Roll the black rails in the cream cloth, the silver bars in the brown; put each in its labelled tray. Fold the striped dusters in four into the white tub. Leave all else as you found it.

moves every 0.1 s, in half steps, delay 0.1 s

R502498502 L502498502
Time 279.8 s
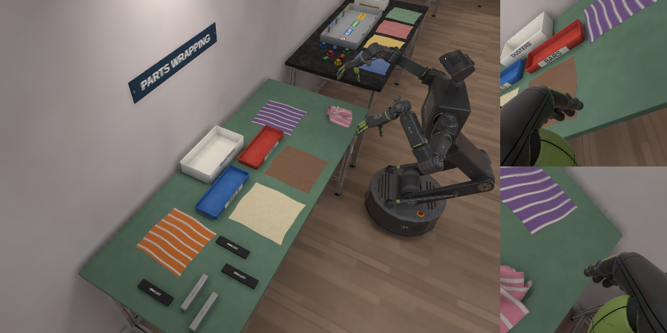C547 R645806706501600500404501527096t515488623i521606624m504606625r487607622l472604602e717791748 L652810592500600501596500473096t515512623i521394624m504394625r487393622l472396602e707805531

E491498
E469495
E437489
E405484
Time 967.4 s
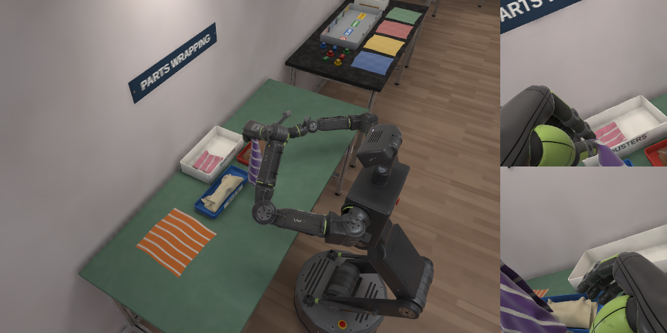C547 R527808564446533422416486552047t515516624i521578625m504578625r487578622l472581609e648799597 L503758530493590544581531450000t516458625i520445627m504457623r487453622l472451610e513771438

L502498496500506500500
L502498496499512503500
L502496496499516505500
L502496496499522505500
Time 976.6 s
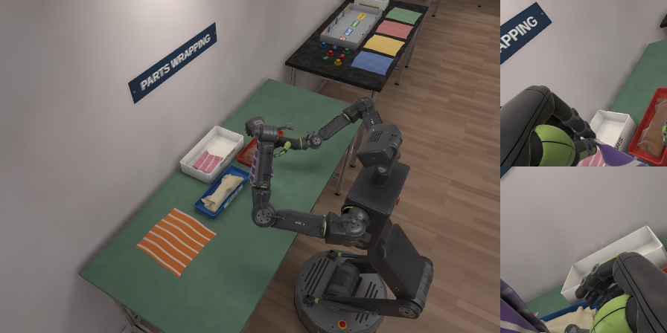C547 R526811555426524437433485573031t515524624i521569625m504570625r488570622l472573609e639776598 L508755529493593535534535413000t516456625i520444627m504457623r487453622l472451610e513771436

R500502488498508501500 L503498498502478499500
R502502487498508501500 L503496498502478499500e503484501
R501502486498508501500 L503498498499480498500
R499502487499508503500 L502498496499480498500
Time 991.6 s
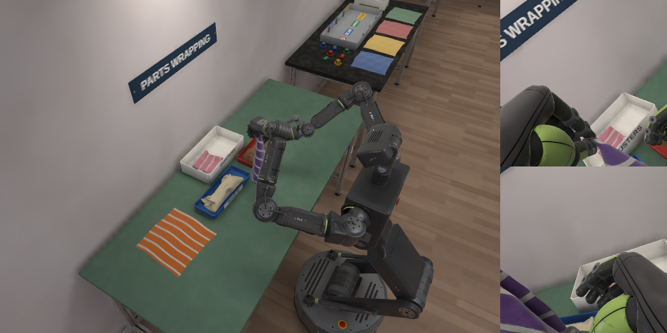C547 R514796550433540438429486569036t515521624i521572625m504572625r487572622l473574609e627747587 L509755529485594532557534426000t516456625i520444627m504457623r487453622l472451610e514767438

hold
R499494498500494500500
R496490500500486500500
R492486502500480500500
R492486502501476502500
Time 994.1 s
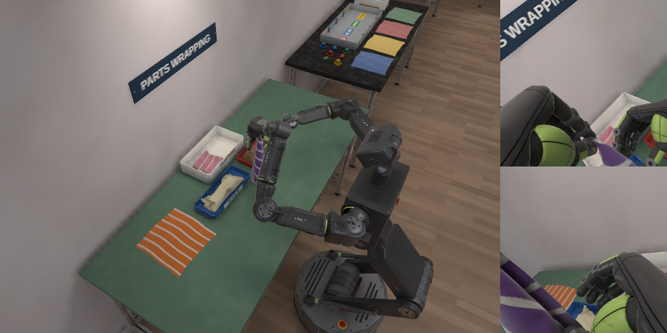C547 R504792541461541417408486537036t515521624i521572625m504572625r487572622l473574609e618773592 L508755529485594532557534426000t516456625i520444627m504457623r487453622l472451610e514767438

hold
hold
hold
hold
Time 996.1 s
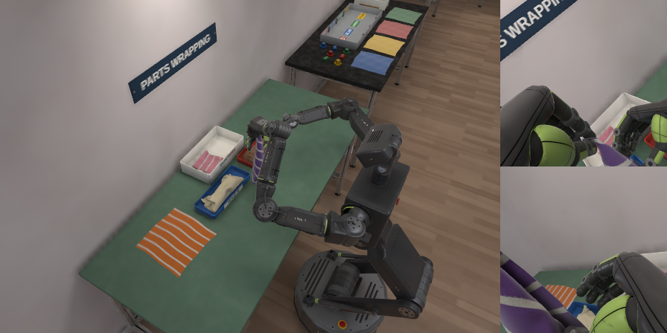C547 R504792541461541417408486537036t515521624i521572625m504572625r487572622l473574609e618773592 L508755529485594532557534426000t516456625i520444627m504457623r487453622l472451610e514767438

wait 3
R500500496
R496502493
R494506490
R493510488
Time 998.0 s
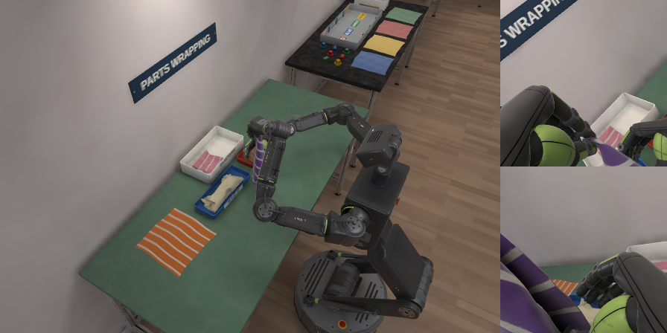C547 R501802539461541417408486537036t515521624i521572625m504572625r487572622l473574609e615779591 L508755529485594532557534426000t516456625i520444627m504457623r487453622l472451610e514767438

R501514497
R502514499
R502514499
R502512499
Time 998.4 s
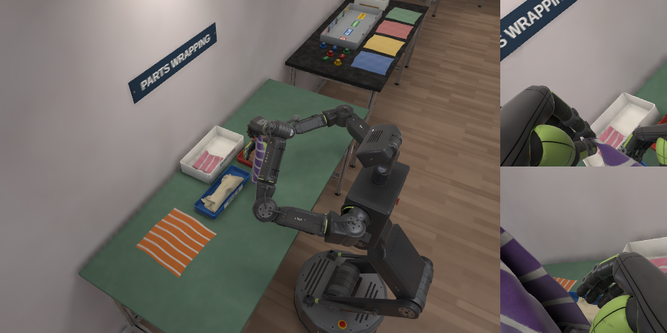C547 R501806539461541417408486537036t515521624i521572625m504572625r487572622l473574609e614783591 L508755529485594532557534426000t516456625i520444627m504457623r487453622l472451610e514767438

R502510499
R502506499
hold
hold
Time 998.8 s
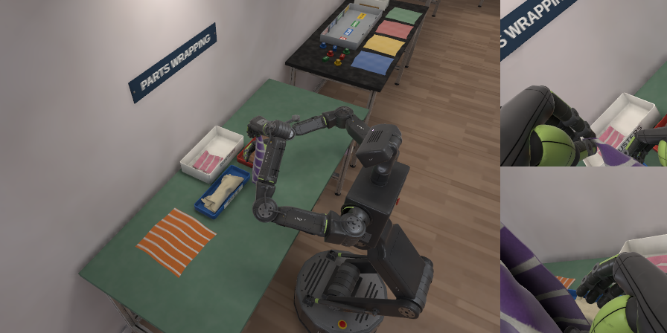C547 R501808539461541417408486537036t515521624i521572625m504572625r487572622l473574609e614785591 L508755529485594532557534426000t516456625i520444627m504457623r487453622l472451610e514767438

hold
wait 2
R502498499
R505500501
R508502505
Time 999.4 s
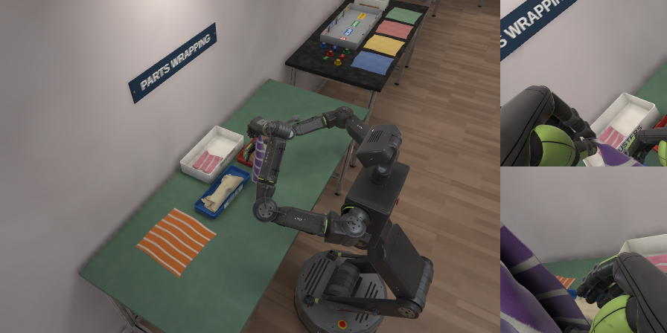C547 R501808539461541417408486537036t515521624i521572625m504572625r487572622l473574609e614785591 L508755529485594532557534426000t516456625i520444627m504457623r487453622l472451610e514767438

R508502505
R507502507
R507502507
R506502506497500499500
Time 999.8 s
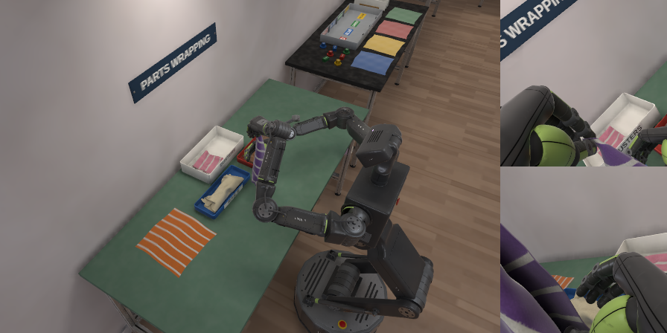C547 R502809540461541417408486537036t515521624i521572625m504572625r487572622l473574609e616787592 L508755529485594532557534426000t516456625i520444627m504457623r487453622l472451610e514767438

R505500501
R504498500500500500500
hold
R501496497
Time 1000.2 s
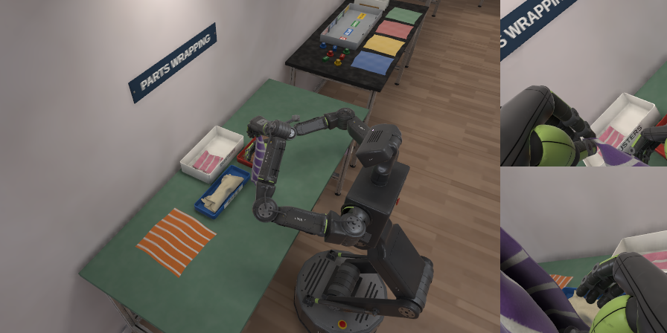C547 R503810541461540417408487537036t515521624i521572625m504572625r487572622l473574609e617788592 L508755529485594532557534426000t516456625i520444627m504457623r487453622l472451610e514767438

hold
hold
hold
Rt500505500i500496500m500495500r500495500l500496500
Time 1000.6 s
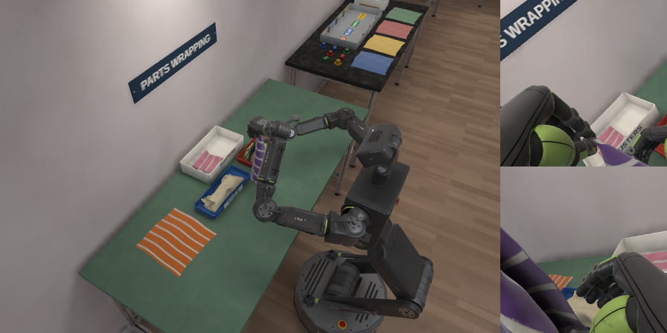C547 R503810541461540417408486537036t515521624i521572625m504572625r487572622l473574609e617788592 L508755529485594532557534426000t516456625i520444627m504457623r487453622l472451610e514767438

R503498498
R505498497m500495500r500495500l500496500
R507500496t500504500i500496500m500495500r500495500l500495500
R507498496m500495500r500495500l500495500
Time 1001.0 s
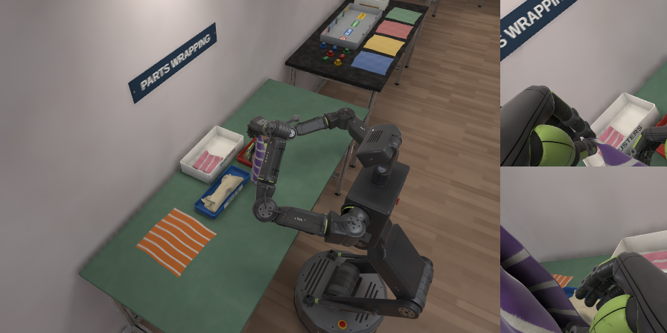C547 R503810541461540417408486537026t515526624i521568625m504567625r487567622l473570609e617788592 L508755529485594532557534426000t516456625i520444627m504457623r487453622l472451610e513767438

R507498496t500503500i500496500m500495500r500495500l500495500
R505498497t500503500i500496500m500495500r500495500l500494500
R505498497t500503500i500496500m500495500r500495500l500494500
R507498496t500503500i500496500m500495500r500495500l500494500
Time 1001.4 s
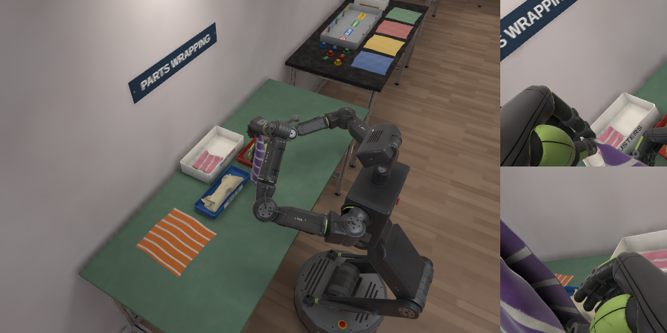C547 R504810541461540417408486537017t516529624i521564625m504561626r487561622l472563610e618787592 L508755529485594532557534426000t516456625i520444627m504457623r487453622l472451610e514767438

R508500498t499504500i500496500m500495500r500495500l500494500
Ri500496500m500495500r500495500l500494500
R503498498t500504500i500496500m500494500r500495500l500494500
Rt500504500i500496500m500494499r500495500l500494500
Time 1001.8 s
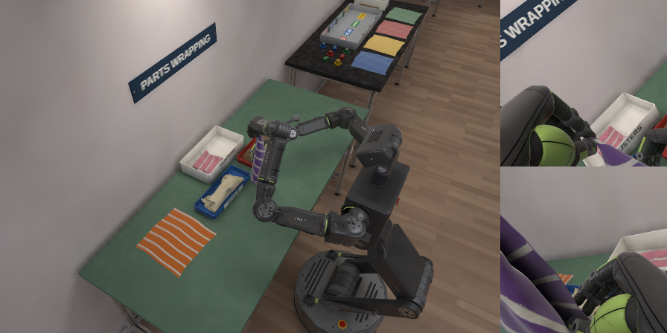C547 R505810541461540417408486537008t515533624i521559625m504554626r487555622l472556610e619787593 L509755529485594532557534426000t516456625i520444627m504457623r487453622l472451610e513767438

Rt500504500i500496500m500494499r500495500l500494500
Rt500504500i500496500m500495500r500494500
Rt500504500i500495500
Rt500505500i500495500
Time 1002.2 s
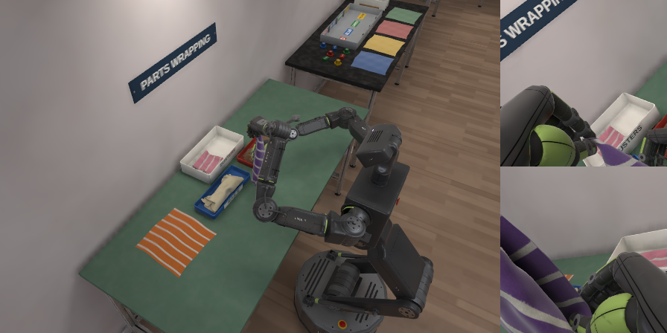C547 R505810541461540417408486537000t515537624i521554625m504548626r487548622l472549610e619787593 L508755529485594532557534426000t516456625i520444627m504457623r487453622l472451610e513767438

Rt500506500i500495500
Rt500507500i500494499
Ri500497499
Rt501512496i499493498m500496498
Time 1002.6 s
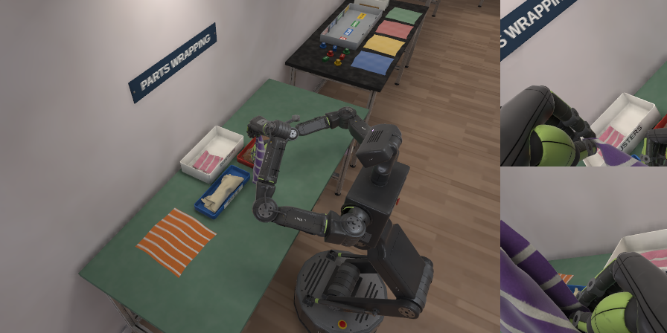C547 R505810541461540417408486537000t515538626i521552626m504548627r487547622l472549610e619787593 L508755529485594532557534426000t516456625i520444627m504457623r487453622l472451610e513767438

Rt501518493i499489496m501494497
Rt502522491i499487495m501493496
hold
R503498498503500501500
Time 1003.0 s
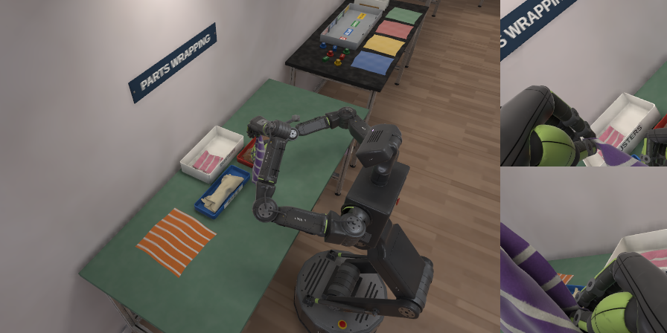C547 R505810541461540417408486537000t515540625i522551626m504548626r487547622l472549610e619787593 L508755529485594532557534426000t516456625i520444627m504457623r487453622l472451610e513767438

R507494503506502499500 L500500496502504499500
R510490513510502496500t502520492 L499504494503510501500
R514486519511504495500 L496508490501516502500
R518484522515504493500 L496510490501518502500
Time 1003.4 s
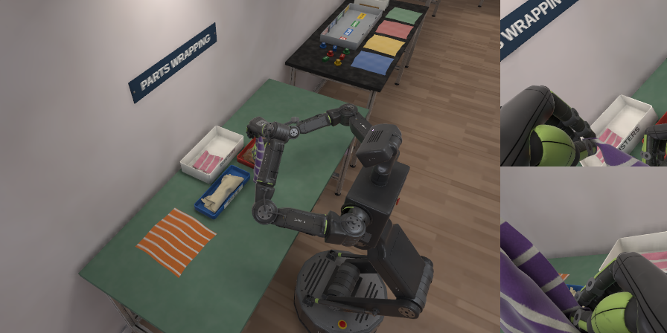C547 R507809543461545420408486537000t515540625i523551626m504548626r487547622l472549610e620783593 L508756529487593534553535423000t516456625i520444627m504457623r487453622l472451610e513768436

R518480522517504494500 L495510489503520501500
R518480522517504494500 L495512489501520502500
R517480520516504492500 L494512490502520503500
R519480519516504492500e509428485 L494512490503520501500
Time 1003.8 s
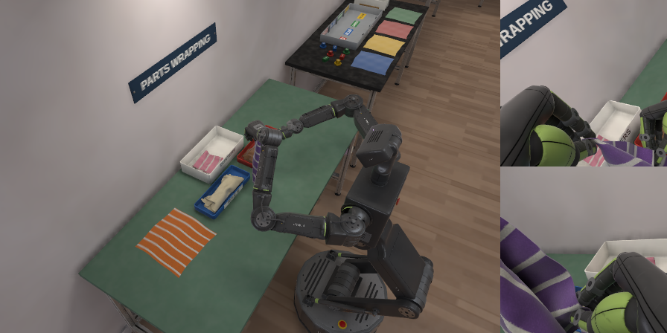C547 R511806548461556427409486538000t515541625i523551626m504548626r487547622l472549610e623769593 L507759527491593536541536416000t516456625i520444627m504457623r487453622l472451610e512773433

R518480517517504494500e507428481 L495512489503520501500
R515478517517506494500e506436480 L495512489501520502500
R514478515516506492500e504440476 L495514489501520502500
R515478512516504492500 L495514489501520502500
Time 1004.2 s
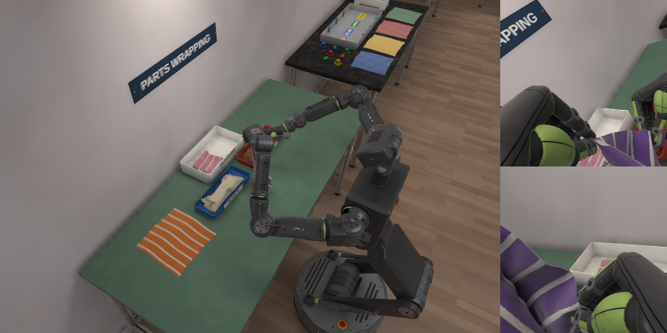C547 R514803553461566436410485540000t515541625i523551626m504548626r487547622l472549610e626754590 L506762525495592538527538411000t516456625i520444627m504457623r487453622l472451610e511778429

R513478511517504494500 L494512487501520502500
R512478509517504494500 L494512487503520501500
R512476509516504492500 L494514487503520501500
R512476509516504492500 L495514489501520502500
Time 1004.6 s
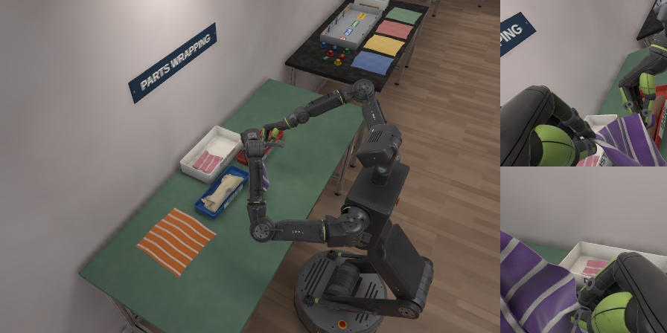C547 R516799556463576446410485541000t515541625i523551626m504548626r487547622l472549610e627741584 L504765523500592540513540409000t516456625i520443627m504457623r487453622l472451610e511783427

R513476506517504494500 L495514489501520502500
R515476505517506494500e505458466 L494514487502520503500
R515474502516506492500e509468476 L494516487501520502500
R515472502516504492500e511476479 L494514487501520502500
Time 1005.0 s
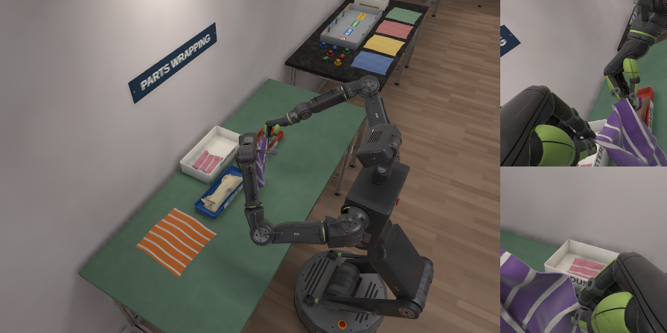C547 R519794558465584458411484542000t515541625i523551626m504548626r487547622l472549610e629731576 L503769520505591541498541409000t516456625i520443627m504457623r487453622l472451610e511787426

R517472501517504494500e512478481 L493516488501520502500
R519474500516504492500e512482485 L494516487501520502500
R517470497516504492500e511484487 L496514486501520502500
R517470497517504494500e512488488 L494516487501520502500
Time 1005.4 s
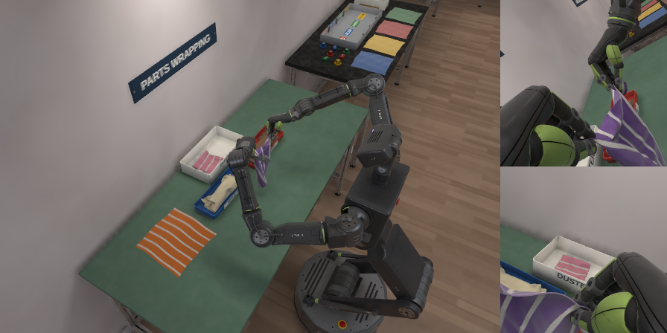C547 R523788559469590470411484543000t515541625i523551626m504547626r487547622l472549610e632725572 L501773518510591540483542411000t516456625i520443627m504457623r487453622l472451610e511790426

R517470497517506494500e511490491 L494516487503520501500
R516472495515504493500e509492495 L494516487501520502500
R513476494511502495500e505496497 L496512490501514502500
R509484495510502496500e502500499 L499508494501510502500
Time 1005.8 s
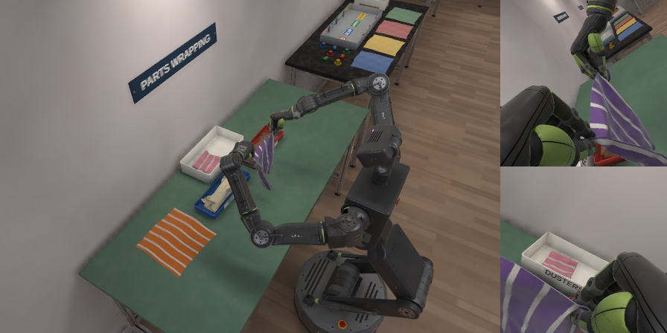C547 R526783559472594482412482544000t515541625i523551626m504547626r487547622l472549610e635723569 L500777515515591540470542415000t516456625i520443627m504457623r487453622l472451610e511792427

R505492497e498500501
L502498496
hold
L502498499
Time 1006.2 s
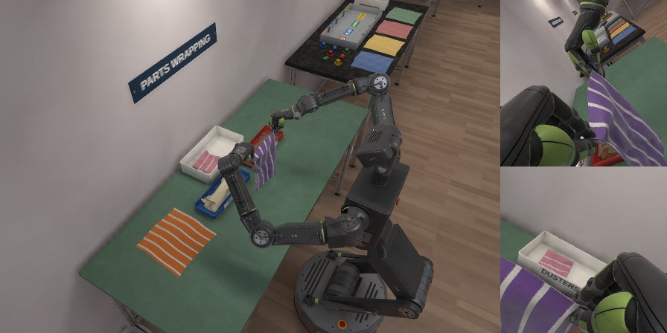C547 R526781559473595485412482544000t515541625i523551626m504547626r487547622l472549610e635722569 L499778514516590540467543416000t516456625i520443627m504457623r487453622l472451610e512792428

hold
hold
R503498501 L503496501
L504496502
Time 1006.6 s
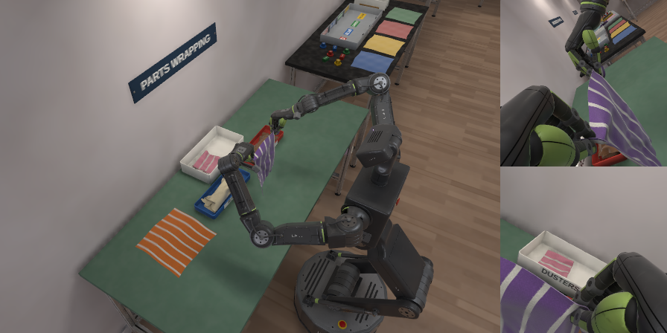C547 R526781559473595485412482544000t515541625i523551626m504547626r487547622l472549610e635722569 L499778515516590540467543416000t516456625i520443627m504457623r487453622l472451610e512792428

hold
R504498500
hold
L503498498
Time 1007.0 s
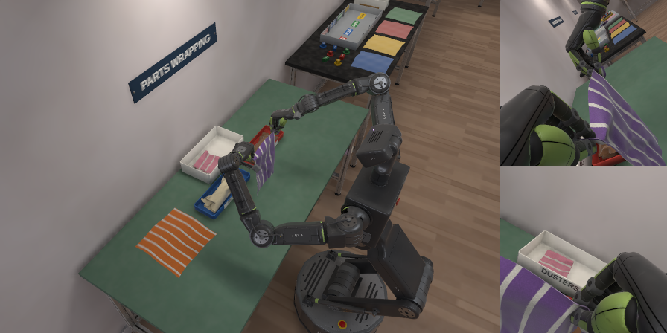C547 R526781559473595485412482544000t515541625i523551626m504547626r487547622l472549610e635722569 L499778515516590540467543416000t516456625i520443627m504457623r487453622l472451610e512792428

hold
hold
hold
hold
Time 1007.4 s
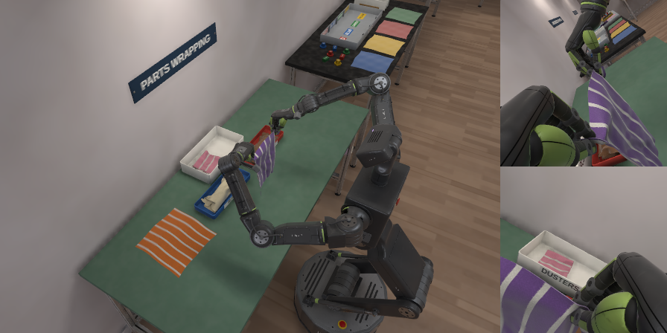C547 R527781559473595485412482544000t515541625i523551626m504547626r487547622l472549610e635722569 L500778515516590540467543416000t516456625i520443627m504457623r487453622l472451610e512792428

hold
R502498499
hold
Re497522523
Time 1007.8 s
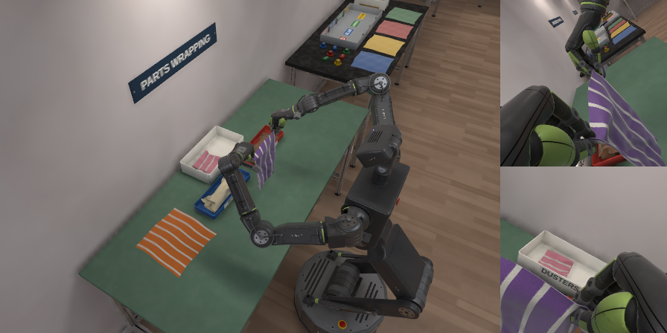C547 R526781559473595485412482544000t515541625i523551626m504547626r487547622l472549610e635722569 L500778515516590540467543416000t516456625i520443627m504457623r487453622l472451610e512792428

Re497542544
R503500501e494550548
Re492552545
Re491554543
